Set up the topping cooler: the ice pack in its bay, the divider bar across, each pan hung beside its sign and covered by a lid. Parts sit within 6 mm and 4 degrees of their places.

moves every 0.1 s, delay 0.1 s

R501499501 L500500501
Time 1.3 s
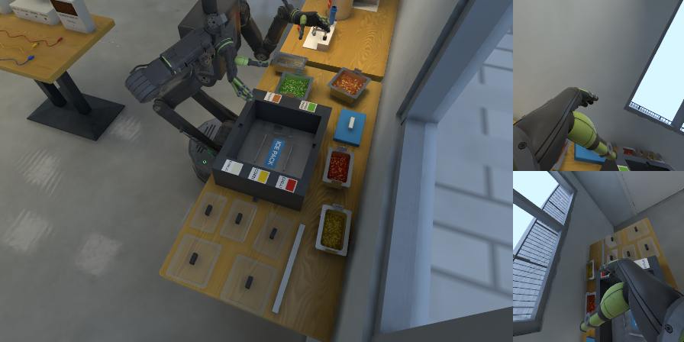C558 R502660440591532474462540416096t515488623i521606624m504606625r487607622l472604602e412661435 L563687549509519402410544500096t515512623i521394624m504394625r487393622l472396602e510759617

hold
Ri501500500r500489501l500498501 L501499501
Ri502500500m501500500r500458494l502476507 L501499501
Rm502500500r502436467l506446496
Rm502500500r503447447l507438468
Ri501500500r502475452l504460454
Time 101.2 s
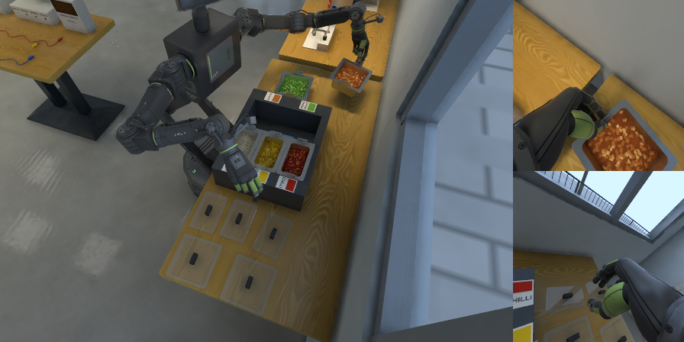C558 R499702366524596486547476415030t515524624i524569625m506569625r490540566l478539560e402685402 L627730557488578438436446445000t518460624i521444622m502447618r490460566l478461560e552710603

L466470467e502493499
L466470466498499501500e504484501
L466470467e505479501
L466471467e507478496
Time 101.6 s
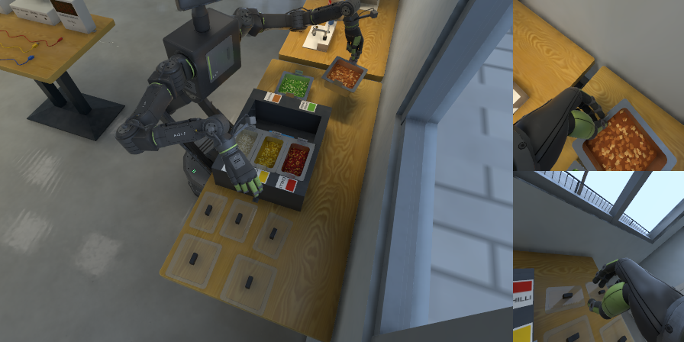C558 R499702366524596486547476415030t515524624i524569625m506569625r490540566l478539560e402685402 L613717543489578438436447444000t518461624i521444622m503447618r490460566l478461560e553706603

L466471468499500501500e507477494
L466471467e509476488
L466471467e509476486
L467471467e509474484
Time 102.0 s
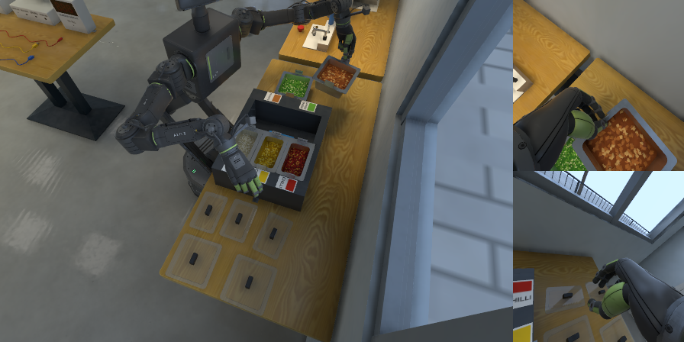C558 R499702366524596486547476415030t515524624i524569625m506569625r490540566l478539560e402685402 L598706529490578439436447444000t518461624i521444622m503447618r490460566l478461560e556697600

Re501502500 L466471467e508471481
Re500498500 L468471469499499501500e506470482
L472475473e504470484
R499498501499500500500 L478480480e502476487
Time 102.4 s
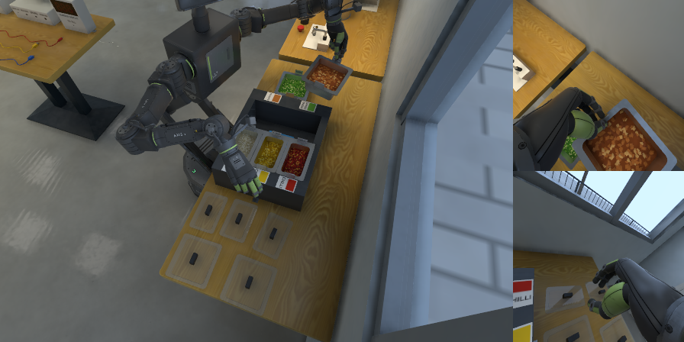C558 R499702366524596486547476415030t515524624i524569625m506569625r490540566l478539560e402685402 L584695515490578439437447443000t518461624i521444622m503447617r490460566l478461560e559685593

L487488490e501488492
L496495498e500496498
hold
hold
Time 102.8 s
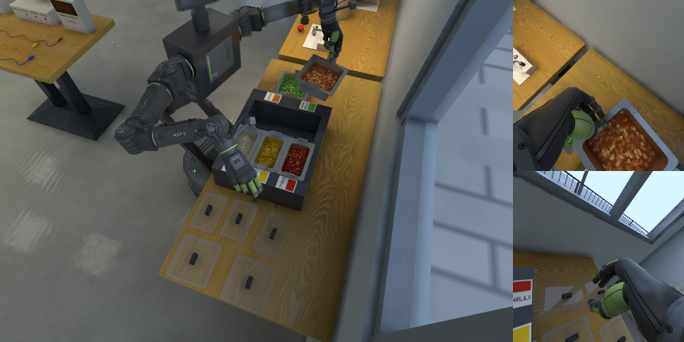C558 R498702366524596486547475415030t515524624i524569625m506569625r490540566l478539560e402684402 L578690509490578439437447443000t518461624i521444622m503447618r490460566l478461560e560678589

hold
L499497501498500501500
B499497501
B496490505
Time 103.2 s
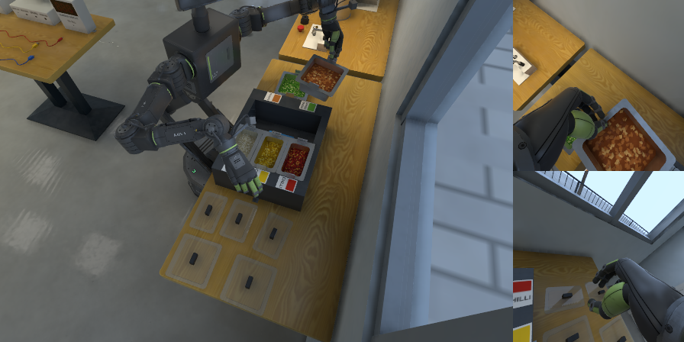C558 R499702366524596486547475415030t515524624i524569625m506569625r490540566l478539560e402684402 L579690509490578438437447443000t518461624i521444622m503447618r490460566l478461560e560678589

B492480511
B488469516
B485460521
B482452525
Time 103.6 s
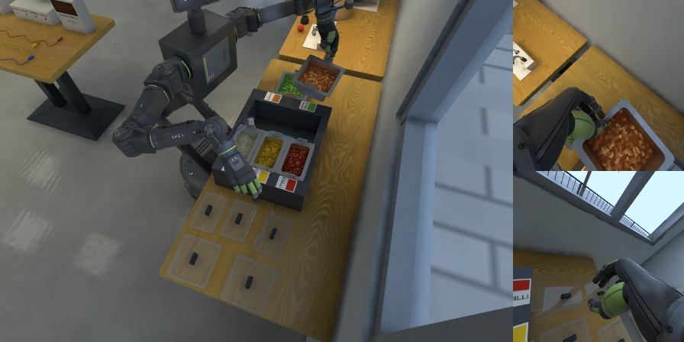C558 R497702364524596486550475417030t515524624i524569625m506569625r490540566l478539560e398684396 L573691509491578438439446442000t518461624i521444622m503447618r490460566l478461560e551678588

B480445528
B479441530
B478438532
B478437533
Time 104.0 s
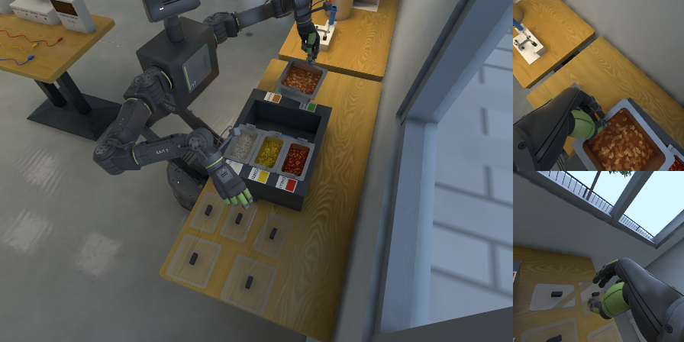C558 R490702354526596488556475421030t515524624i524569625m506569625r490540566l478539560e389684379 L553690505496578437444446437000t518461624i521444622m503447618r490460566l478461560e526678582

B478438532
B479441531
B481447528
B483453525
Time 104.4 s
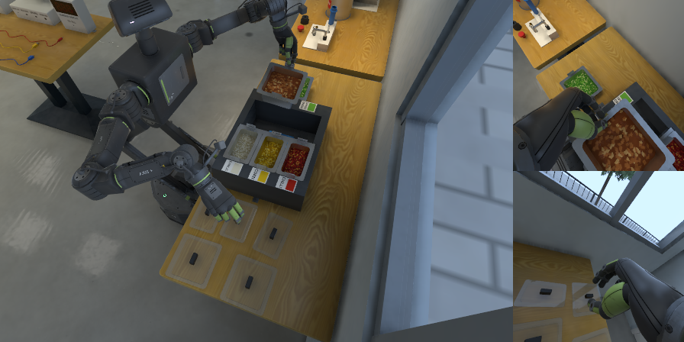C558 R483702342527596491563475427030t515524624i524569625m506569625r490540566l478539560e382684358 L532690499503578437450447432000t518461624i521444622m503447618r490460566l478461560e498678574

B485461520
B488470515
B493480510
B497491505
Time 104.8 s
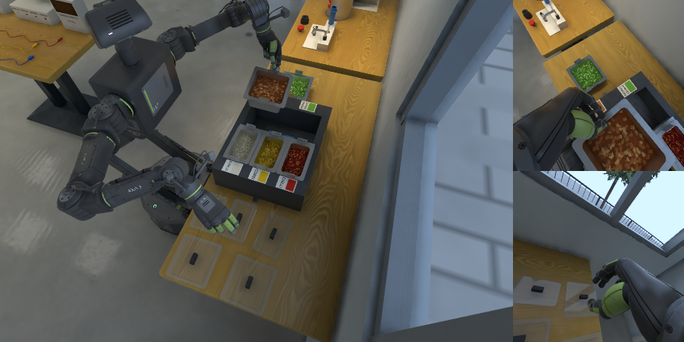C558 R479702335527596493568475431030t515524624i524569625m506569625r490540566l478539560e377684344 L518690494507578438455447428000t518461624i521444622m503447618r490460566l478461560e479678567

hold
hold
hold
hold
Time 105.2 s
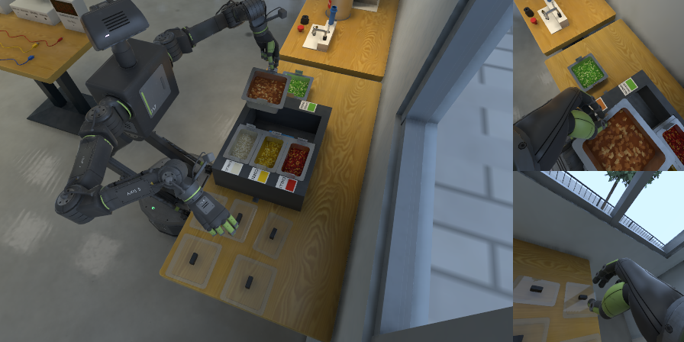C558 R480702335527596493569475432030t515524624i524569625m506569625r490540566l478539560e377684342 L517691494507578438456446428000t518461624i521444622m503447618r490460566l478461560e477678566

hold
hold
hold
hold
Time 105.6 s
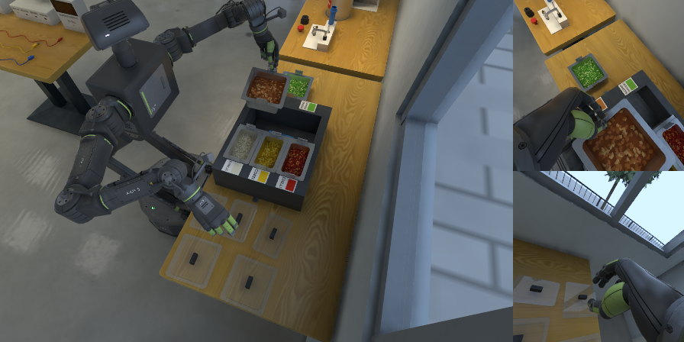C558 R479702334527596493569475432030t515524624i524569625m506569625r490540566l478539560e377684342 L517690494507578438455447428000t518461624i521444622m503447618r490460566l478461560e477678565

L499512501497502498500e493502511
L498526500496505496500e488507519
L498533501495506495500
L498531501495505495500
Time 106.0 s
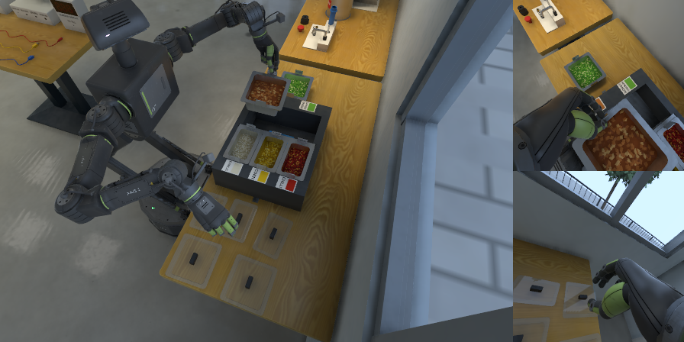C558 R479702334527596493569475432030t515524624i524569625m506569625r490540566l478539560e377684342 L517696493507577436451447431000t518461624i521444622m503447618r490460566l478461560e474679569

L498520501496503497500
L499507501
hold
L499498501
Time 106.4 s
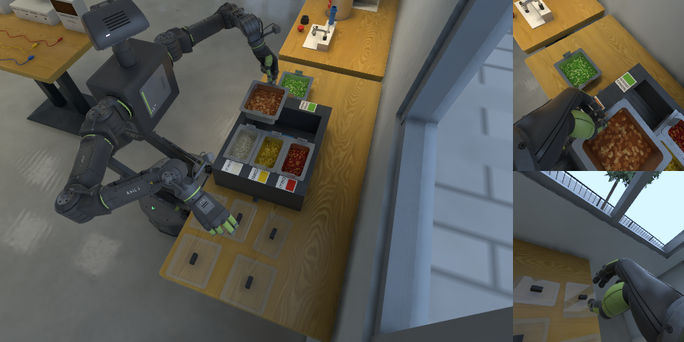C558 R479702334527596493569475432030t515524624i524569625m506569625r490540566l478539560e377684342 L516706493507574433445447435001t518461624i521444622m503447617r490460566l478461560e471684574

hold
hold
hold
hold
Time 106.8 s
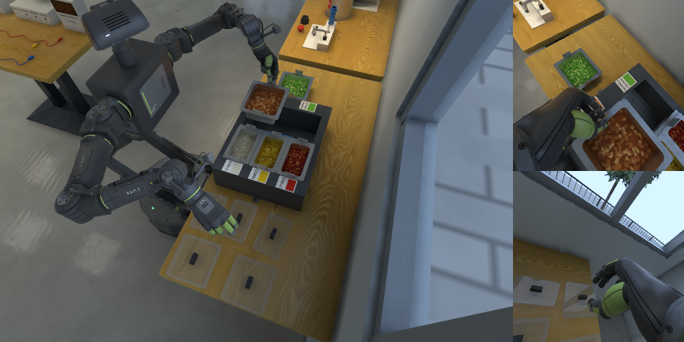C558 R479702334527596493569475432030t515524624i524569625m506569625r490540566l478539560e377684342 L516706493507574433445447435001t518461624i521444622m503447617r490460566l478461560e471684575

hold
L499497501
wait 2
L499498501
L499500501498501500500
L500507503496501501500
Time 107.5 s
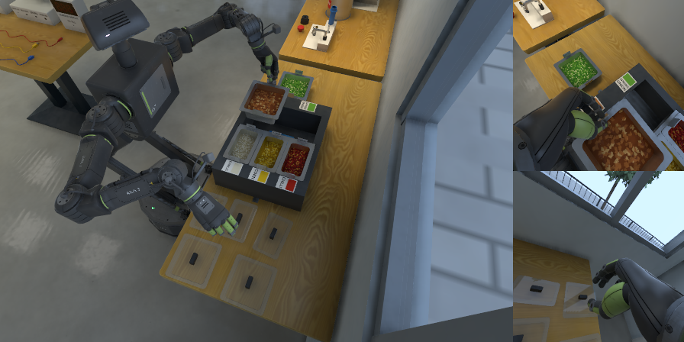C558 R479702334527596493569475432030t515524624i524569625m506569625r490540566l478539560e377684342 L516706493507574433445447436001t518461624i521444622m503447617r490460566l478461560e471684575

L500516505494501501500
L499522504
L499524503
L499523501498500501500
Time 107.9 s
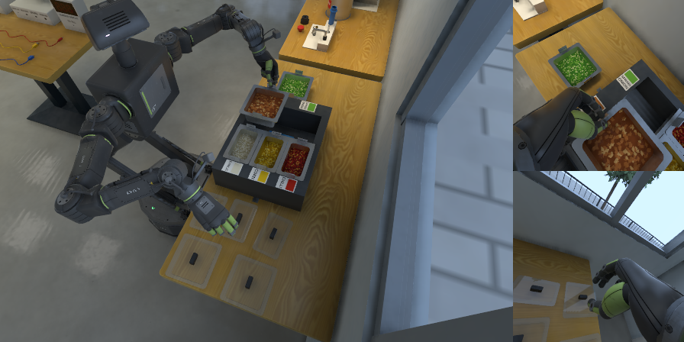C558 R479702334527596493569475432030t515524624i524569625m506569625r490540566l478539560e377684342 L517714494506571429445444439001t518461624i521444622m503447617r490460566l478461560e468687578

L499519500
L499510500
L499503501
hold
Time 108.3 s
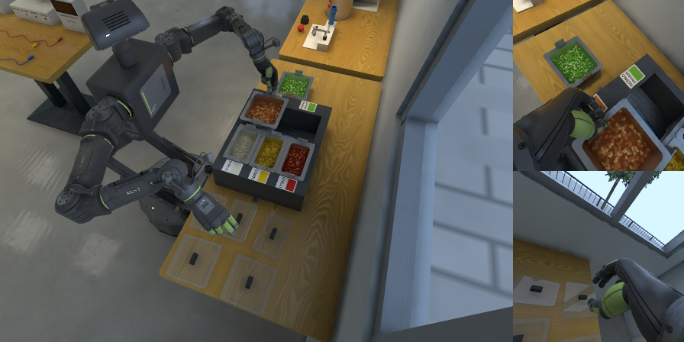C558 R479702334527596493569475432030t515524624i524569625m506569625r490540566l478539560e377684342 L517721494506570429445443439001t518461625i521444622m503447617r490460566l478461560e467690579

hold
hold
L499504501498500500500
L499511501497499500500
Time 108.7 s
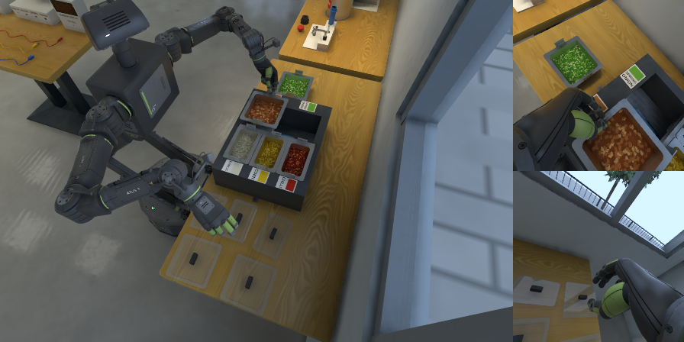C558 R479702334527596493569475432030t515524624i524569625m506569625r490540566l478539560e377684342 L517721494506570429445443439001t518461625i521444622m503447617r490460566l478461560e467690579

L499514501
L499512500
L498511499
L498509499
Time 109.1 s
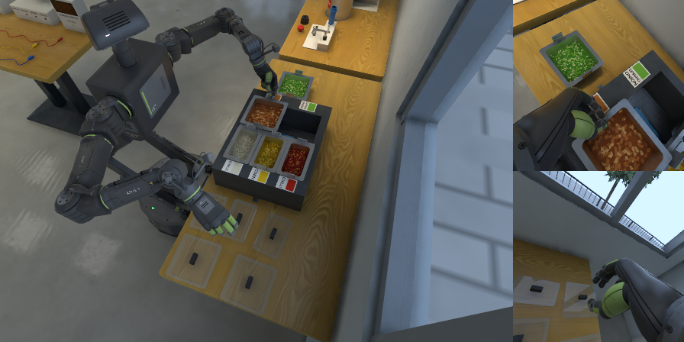C558 R479702334527596493569475432030t515524624i524569625m506569625r490540566l478539560e377684342 L517728494506569428445442439001t518461625i521444622m503447617r490460566l478461560e466692580

L498506500
hold
L499499501
hold
hold
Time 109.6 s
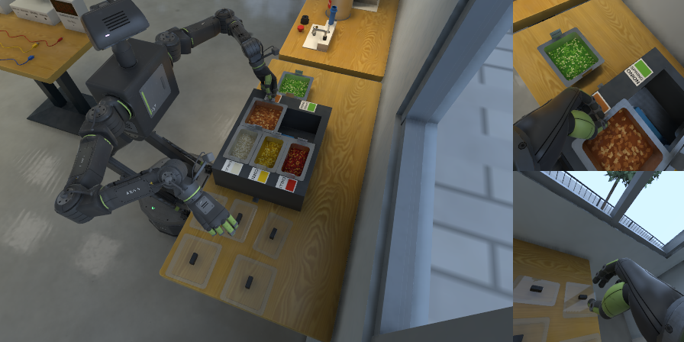C558 R479702334527596493569475432030t515524624i524569625m506569625r490540566l478539560e377684342 L516730494507569428445442439001t518462625i521445622m503447617r490460566l478461560e465693581

L499500500500500500500t501481492i499507497m501505498
Lt500499500i500500501m500501500
L499499500t500502500i500498500m500498500
L499497500t500504500i500495501m499495501
L499491500t499514499i501488501m499487504
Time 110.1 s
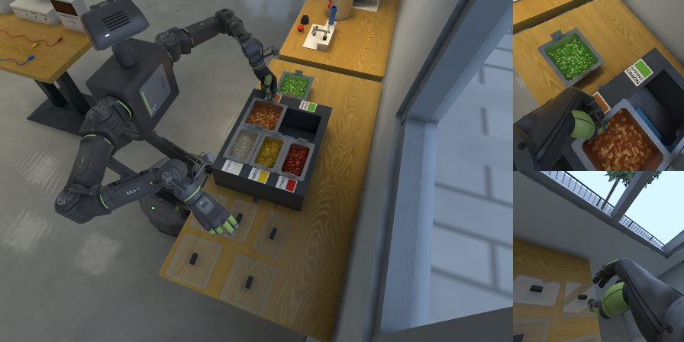C558 R479702334527596493569475432030t515524624i524569625m506569625r490540566l478539560e377684342 L516730494507570428445443439003t518464625i521444622m503447617r490460566l478461560e466693580

L499484501t498514499i501485502m501486506
L499478501t498509500i502490503m501490506e501491500
L499476501t498503500i502498502m502496504
L499483500i501501501m503498502
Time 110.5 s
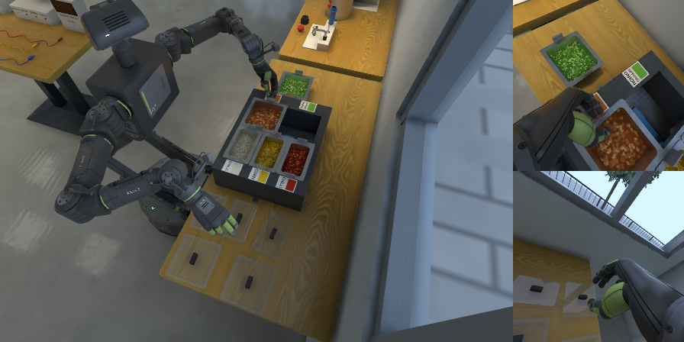C558 R479702334527596493569475432030t515524624i524569625m506569625r490540566l478539560e377684342 L516725494507569428445442439030t517476624i522430624m503433623r490460566l478461560e466691580

hold
Lm502499501
hold
L500499503
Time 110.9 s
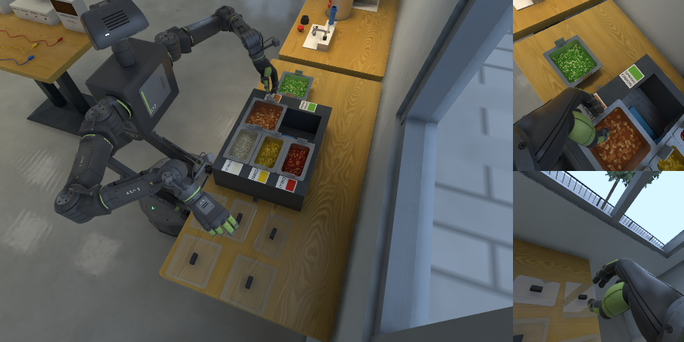C558 R479702334527596493569475432030t515524624i524569625m506569625r490540566l478539560e377684342 L516721494507569428445442439030t516476624i523431625m506431625r490460566l478461560e467690580

L506501512502499500500
L512503523505498499500
L518505533507498498500
L521507540507497498500
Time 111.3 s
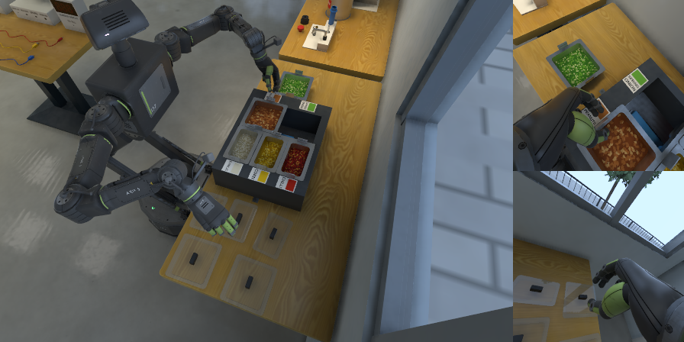C558 R479702334527596493569475432030t515524624i524569625m506569625r490540566l478539560e377684342 L519722499508572431446445437030t516476624i523431625m506431625r490460566l478461560e465690581

L523507543508496498500
L523507543508496498500
L523507542508496498500
L524507543508496498500
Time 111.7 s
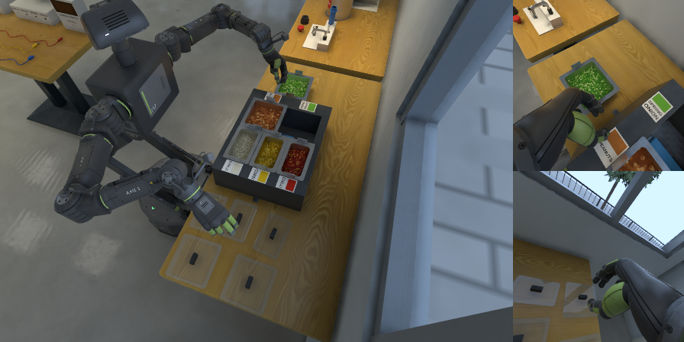C558 R479702334527596493569475432030t515524624i524569625m506569625r490540566l478539560e377684342 L529725516513579439448454429030t516476624i523431625m506431625r490460566l478461560e461690585

L523507543509496498500
L523507543509496498500
L523507542508496498500e499497502
L523507542508496498500
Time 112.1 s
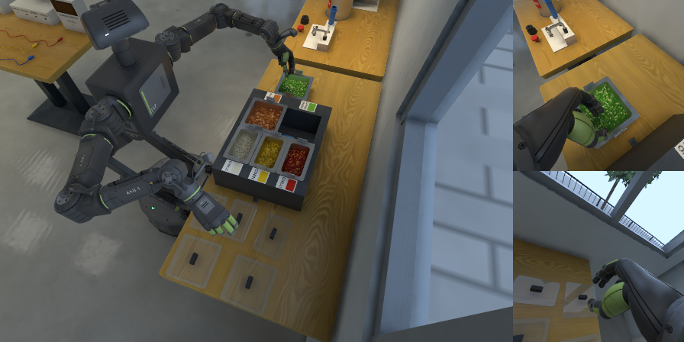C558 R479702334527596493569475432030t515524624i524569625m506569625r490540566l478539560e377684342 L540729535518585451451464421030t516476624i523431625m506431625r490460566l478461560e459691586

L523506542509496497500
L522508540508497497500
L517514531506497498500
L511517521504498499500
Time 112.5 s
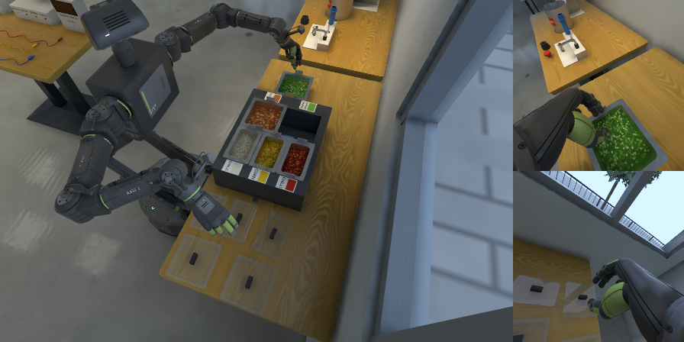C558 R479702334527596493569475432030t515524624i524569625m506569625r490540566l478539560e377684342 L551733553523590462454475415030t516476624i523431625m506431625r490460566l478461560e460691586

L504513510503499499500
L500506503
hold
hold
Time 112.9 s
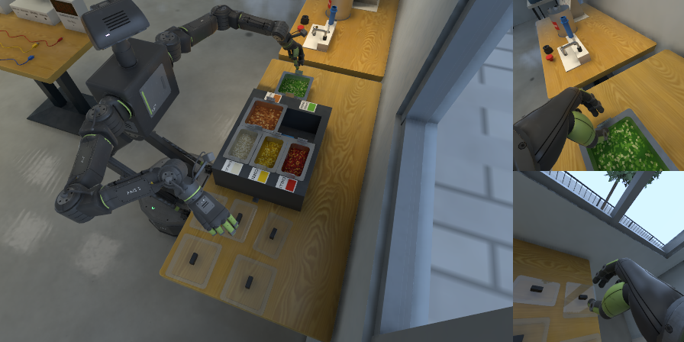C558 R480702334527596493569475432030t515524624i524569625m506569625r490540566l478539560e377684342 L554739559524591466455480413030t516476624i523431625m506431625r490460566l478461560e461692585

hold
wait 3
L500498499
hold
hold
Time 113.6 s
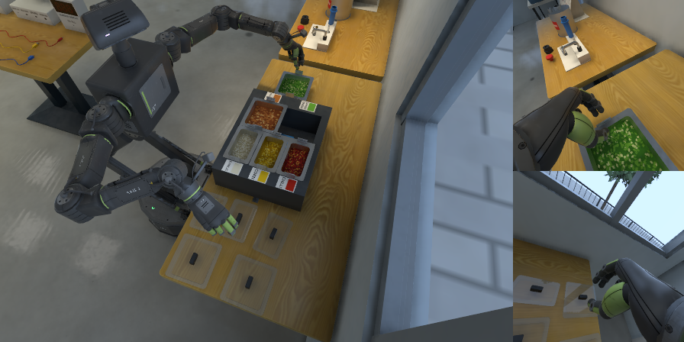C558 R479702334527596493569475432030t515524624i524569625m506569625r490540566l478539560e377684342 L554739559525591466455480413030t516476624i523431625m506431625r490460566l478461560e461692585

hold
L499507500499500500500
L500515499
L500519499
L500516498499500500500
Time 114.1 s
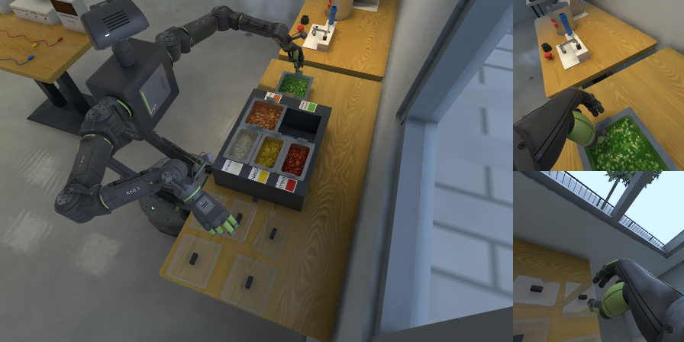C558 R479702334527596493569475432030t515524624i524569625m506569625r490540566l478539560e377684342 L555742559525591466456479413030t516476624i523431625m506431625r490460566l478461560e461693585

L499510499
L499503499
hold
hold
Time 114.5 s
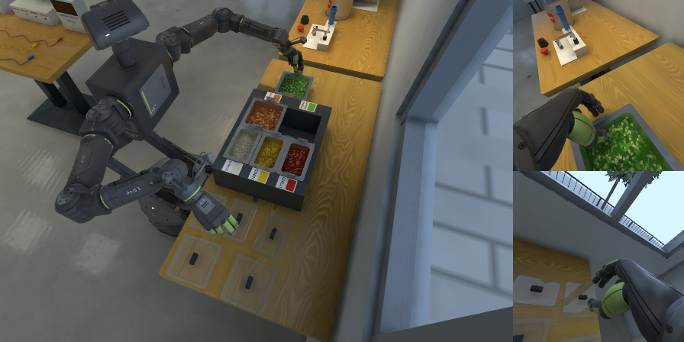C558 R479702334527596493569475432030t515524624i524569625m506569625r490540566l478539560e377684342 L555747558524590465456478413030t516476624i523431625m506431625r490460566l478461560e461694584

hold
Lt501485500i498507500m497508501
Lt502476496i498516495m498515493
L499499500t503475495i498516495m499515493
Lt503482495i499515494m500515492
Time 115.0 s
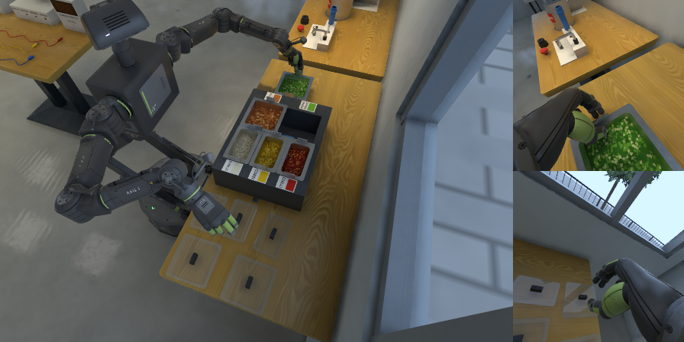C558 R479702334527596493569475432030t515524624i524569625m506569625r490540566l478539560e377684342 L555747558524590465456478413013t516465624i522438625m504438625r490460566l478461560e461694584

Lt502486495i499515493m501514491
Lt503478491
Lt504470485i499514492m500513491
Lt503468484i498513493
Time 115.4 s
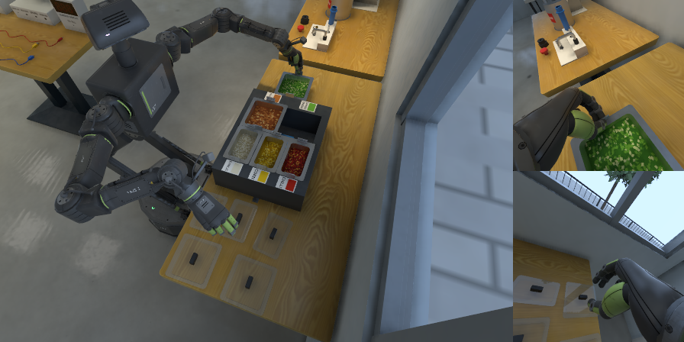C558 R479702334527596493569475432030t515524624i524569625m506569625r490540566l478539560e377684342 L555747558524590465456478413000t518460624i522447621m508446619r490460566l478461560e461694584

hold
Li497513493
hold
hold
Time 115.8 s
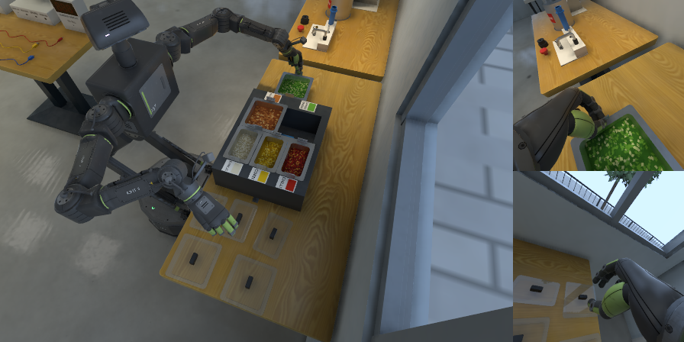C558 R479702334527596493569475432030t515524624i524569625m506569625r490540566l478539560e377684342 L555747558524590465455478413000t518459624i522447621m506446619r490460566l478461560e461694584

hold
hold
L499499502
hold
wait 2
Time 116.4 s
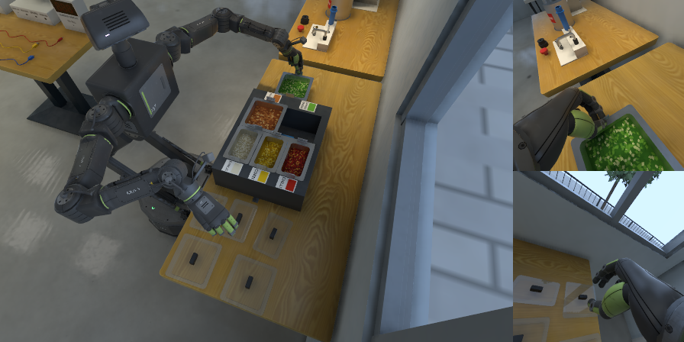C558 R479702334527596493569475432030t515524624i524569625m506569625r490540566l478539560e377684342 L555747558524590465455478413000t518459624i522447621m506447619r490460566l478461560e461694584

L500496501496501502500
L500492502492502504500
L501487502488502505500
L500484503486503507500
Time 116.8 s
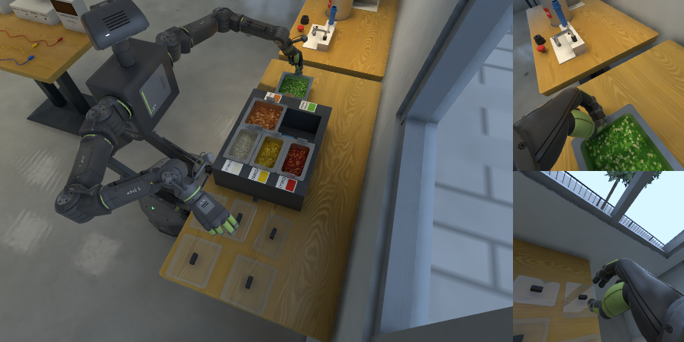C558 R480702334527596493569475432030t515524624i524569625m506569625r490540566l478539560e377684342 L555746558521589460455472415000t518459624i522447621m506446619r490460566l478461560e461694584

L500482503485503507500
L500478502485503507500
L500471501489502505500
L499467500493501503500
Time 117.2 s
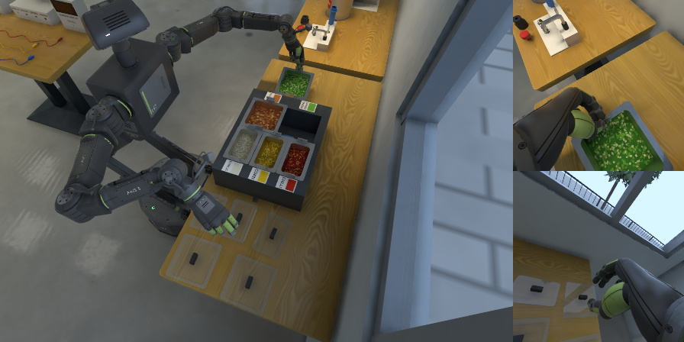C558 R480702334527596493569475432030t515524624i524569625m506569625r490540566l478539560e377684342 L555740559510581442456451425001t518462625i522447621m506446618r490460566l478461560e463693583

L499474499496501501500m499512494
L499486500t504464482m499509496
L499498500t505473485m500504497
Lt505473485
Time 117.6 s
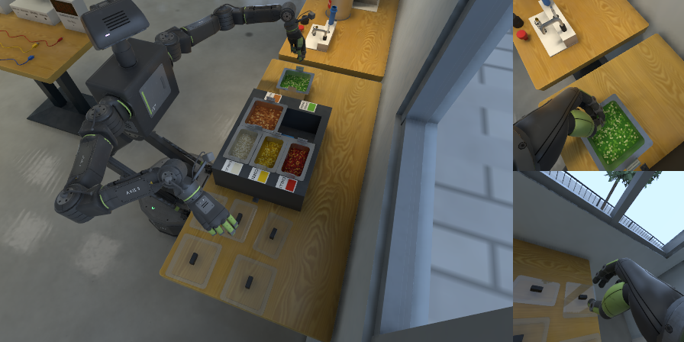C558 R479702334527596493569475432030t515524624i524569625m506569625r490540566l478539560e377684342 L555729559507577437456445429000t516455623i522448620m505455614r490460566l478461560e465691582

hold
hold
Lt502492496i501490505m501489509
Lt498528502i503479505m500471512
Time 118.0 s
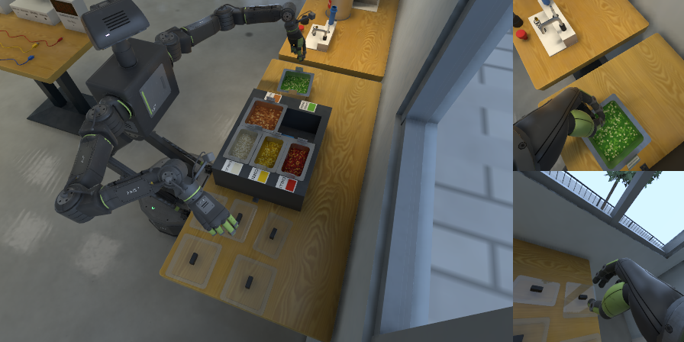C558 R479702334527596493569475432030t515524624i524569625m506569625r490540566l478539560e377684342 L555730559507577436456445429000t516454623i522448620m504456613r490460566l478461560e465691581

Lt498540502i502467505m500462510
Lt498547504i501462502m502454505
Lt500538499i499467500m502467502
Lm502480500
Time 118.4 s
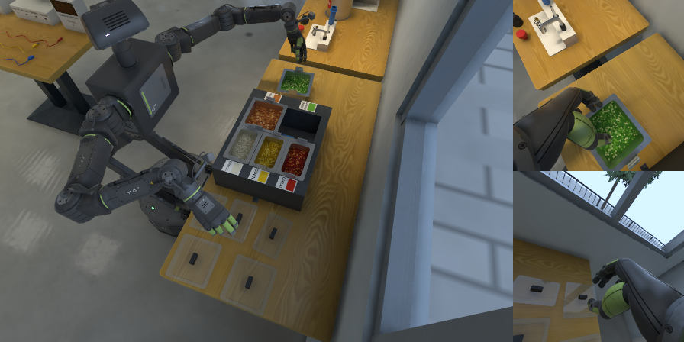C558 R479702334527596493569475432030t515524624i524569625m506569625r490540566l478539560e377684342 L555730559507577436456445429068t514494626i525410626m505411626r490460566l478461560e465691581

Lt501513498m501489500
Lt500506498i500497499m500494499
Lt500503499i500498499
hold
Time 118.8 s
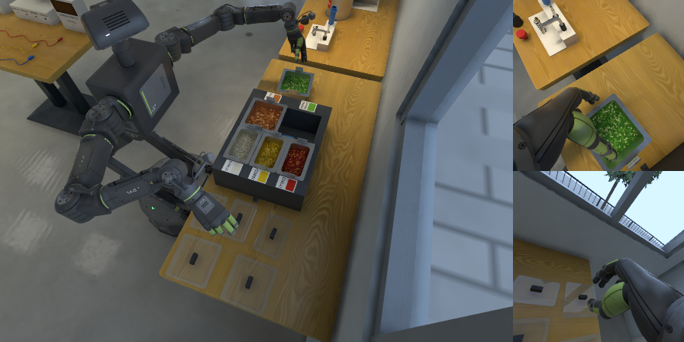C558 R479702334527596493569475432030t515524624i524569625m506569625r490540566l478539560e377684342 L555730559507577436456445429096t515512623i524396625m506395625r490460566l478461560e465691581

L499499501502499499500t500487502i500512501m500512500
L499501503506497497500t500485501
L499502505510496496500t500486501m500512500e493496506
L499503507513495495500i500508499m500512500
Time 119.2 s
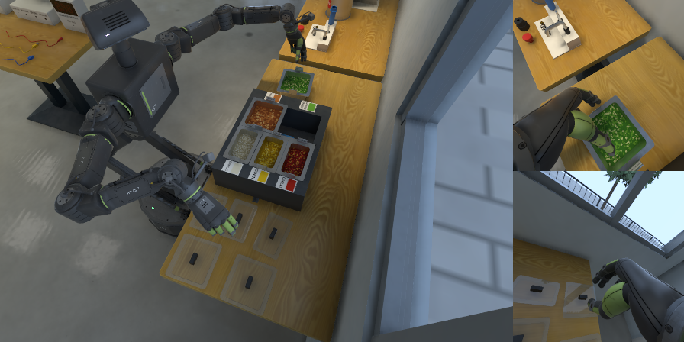C558 R479702334527596493569475432030t515524624i524569625m506569625r490540566l478539560e377684342 L555731560511580441457451424081t515501624i524407626m506405625r490460566l478461560e464691582

L499503508514494494500i500509499m500512500
L499504508515494493500t500499498i500510500m500512500
L500508506513495494500t500492499i500512500m500512500
L499515504509496495500t500489500i500512500m500512500
